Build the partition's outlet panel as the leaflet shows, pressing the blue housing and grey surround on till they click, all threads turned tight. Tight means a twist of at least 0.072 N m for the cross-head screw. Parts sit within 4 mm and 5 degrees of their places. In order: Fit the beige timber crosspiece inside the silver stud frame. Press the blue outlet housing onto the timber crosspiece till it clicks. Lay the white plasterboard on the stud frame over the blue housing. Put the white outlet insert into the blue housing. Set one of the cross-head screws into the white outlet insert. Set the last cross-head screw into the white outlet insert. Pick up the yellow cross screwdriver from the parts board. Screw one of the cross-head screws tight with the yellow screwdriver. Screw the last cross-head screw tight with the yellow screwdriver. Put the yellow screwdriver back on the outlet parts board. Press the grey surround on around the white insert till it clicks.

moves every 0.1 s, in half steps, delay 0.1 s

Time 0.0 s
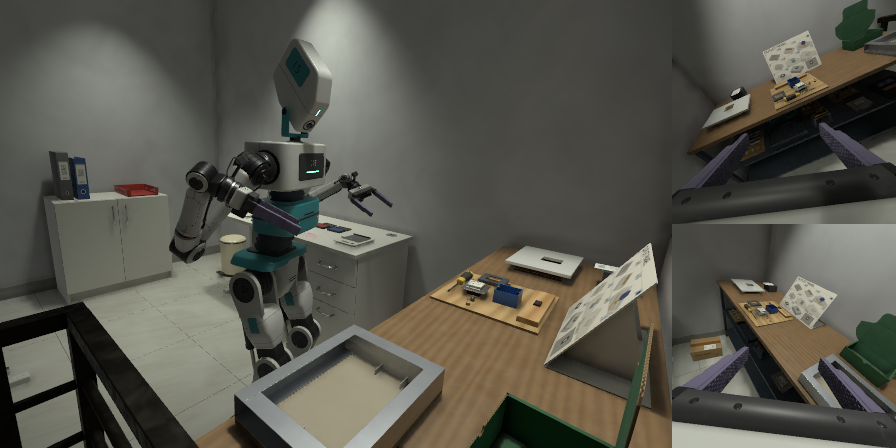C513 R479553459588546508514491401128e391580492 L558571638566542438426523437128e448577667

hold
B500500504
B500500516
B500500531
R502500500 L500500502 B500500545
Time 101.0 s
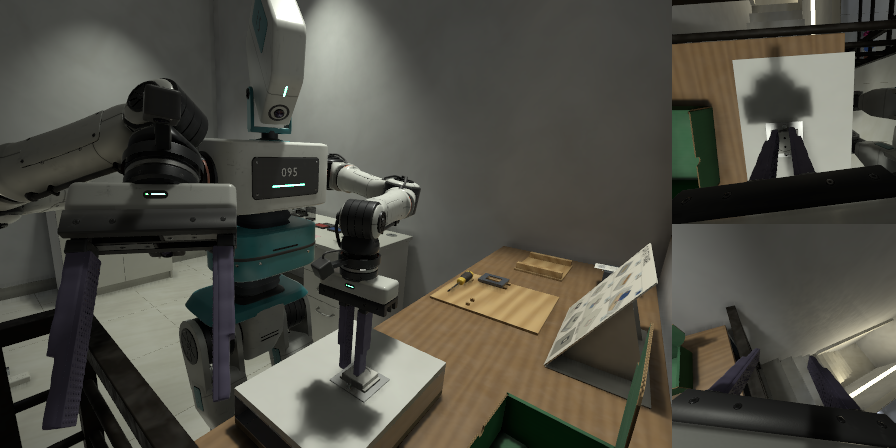C513 R472546294519576439405500470088e390520347 L516594377499600497417501555019e542528446

L576498578486446507500
L578508578486444507500
L580510579486444505500
L582510579487446503500
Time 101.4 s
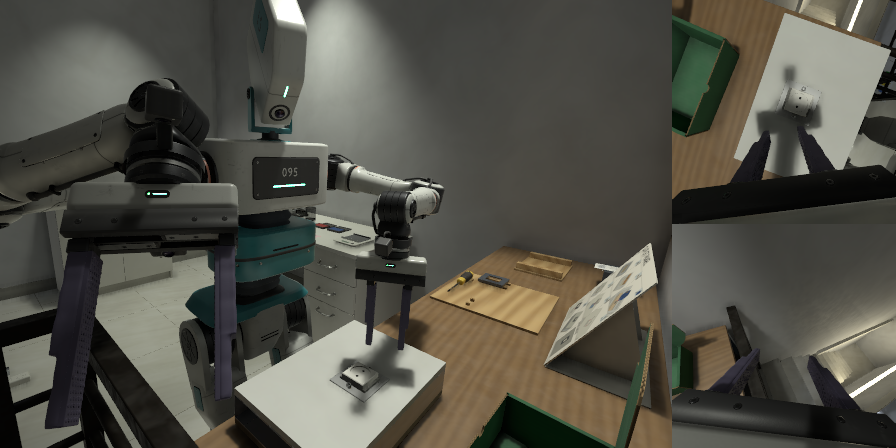C513 R473546294519576439405500470088e390520347 L533593394498599484401501516050e563530469

L584512578487446501500
L586512576488446499500
L588514577488446497500
L590516577487446495500
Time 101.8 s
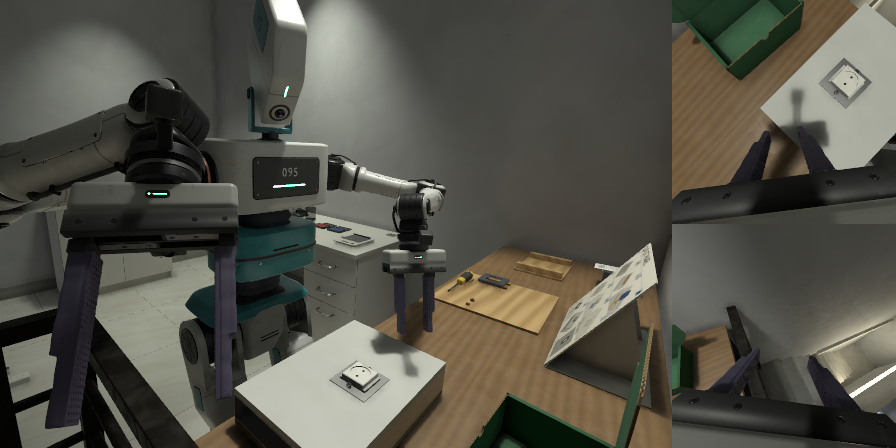C513 R473546294519576439405500470088e390520347 L552596411507596474403500474050e573533495

L593518574487446493500
L597522569489448493500
L599526567490448491500
L592524578490446489500
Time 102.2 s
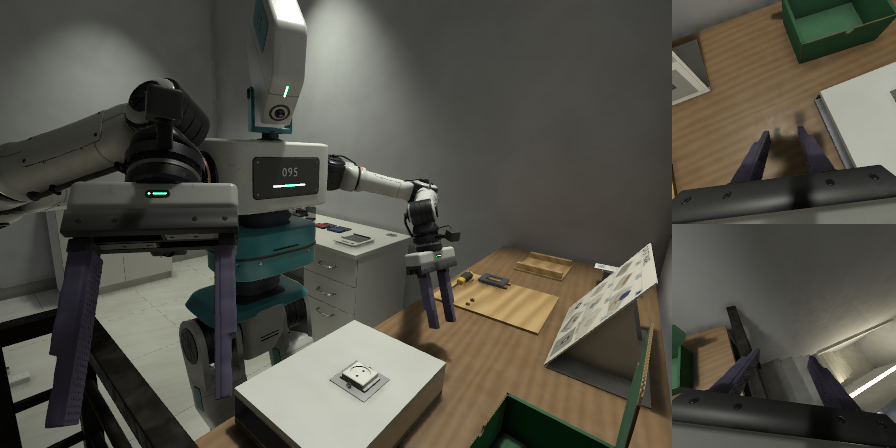C513 R473546294519576439405500470088e390520347 L573600427523593471422500438050e573535518

L581518590491448487500
L571510599493448488500e481490571
L562506608493448488500e477484569
L557504613495448486500e476482564
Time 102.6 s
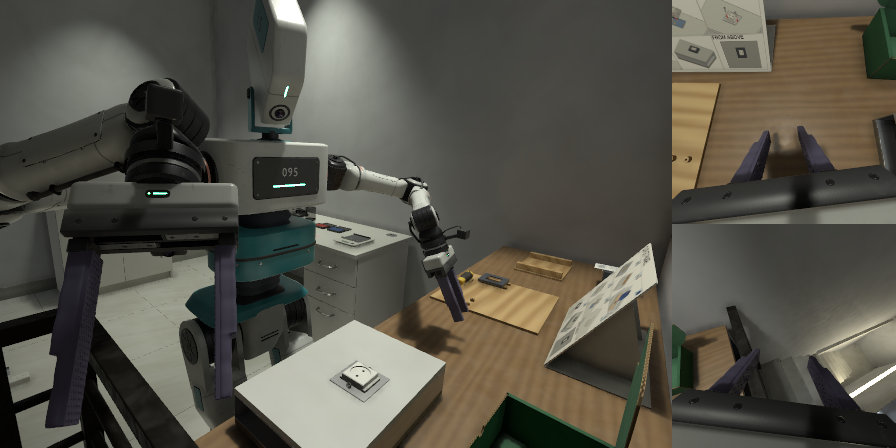C513 R473546294519576439405500470088e390520347 L590604448541588478453500412050e569535535

L553502614497448487500
L550500615499450487500
L548498617499450485500
L545498620501450486500
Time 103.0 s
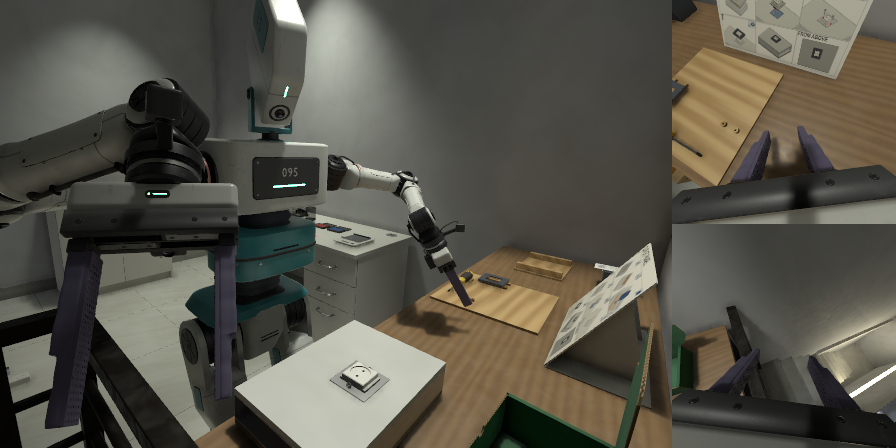C513 R473546294519576439405500470088e390520347 L602604473556583494491500400050e564531549

L545498620501450486500
L543496621503450486500
L539494620505450487500
L539496620505450487500
